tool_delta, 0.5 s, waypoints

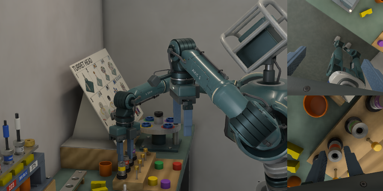R -72 598 1579, -1 100 0, 72 1 69, 34. L 102 377 1234, 0 100 0, -16 0 99, 110. Base. Camera 1670, 0 23 97, 100 1 0

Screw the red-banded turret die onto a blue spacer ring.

R500500506500500500482 L500500500
